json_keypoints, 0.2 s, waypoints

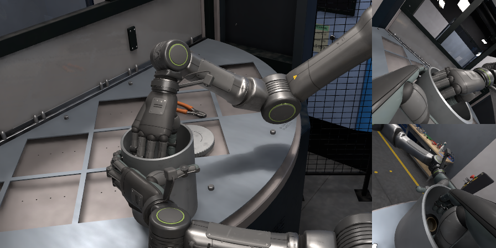R 702 -207 163, 5 -2 -100, 38 92 0, 72, tips 18 11 148, 25 101 149, 5 100 149, -15 101 144, -33 104 130. L 716 -183 187, -41 -89 -17, -91 42 0, 114, tips 18 35 133, 25 -148 131, 5 -147 133, -15 -145 132, -34 -140 109. Camera 690 589 758, -5 -85 -53, -99 9 -6
{"right": {"points": [696.3, -204.8, 283.0, 684.0, -249.2, 163.0, 719.5, -164.2, 163.2], "thumb": [17.8, 10.7, 148.2], "index": [25.0, 100.8, 149.1], "middle": [4.9, 100.4, 148.9], "ring": [-14.5, 101.4, 144.4], "little": [-32.8, 103.7, 129.8]}, "left": {"points": [765.9, -75.4, 207.9, 655.5, -154.7, 187.4, 777.4, -210.8, 187.2], "thumb": [17.9, 34.8, 132.6], "index": [24.8, -147.5, 131.3], "middle": [4.5, -147.0, 133.2], "ring": [-15.1, -144.6, 131.5], "little": [-33.8, -140.0, 109.1]}}

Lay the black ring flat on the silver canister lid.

{"right": {"points": [700.3, -202.7, 262.5, 688.1, -247.2, 142.6, 723.5, -162.1, 142.8], "thumb": [17.9, 10.6, 148.2], "index": [24.9, 100.3, 149.0], "middle": [4.2, 101.0, 149.4], "ring": [-14.6, 101.2, 144.3], "little": [-33.0, 104.1, 129.5]}, "left": {"points": [765.2, -76.7, 207.6, 654.4, -155.4, 187.2, 776.0, -212.2, 186.9], "thumb": [17.0, 33.7, 133.5], "index": [24.9, -143.6, 133.6], "middle": [4.5, -143.2, 134.2], "ring": [-15.0, -142.3, 132.5], "little": [-34.0, -140.2, 108.8]}}
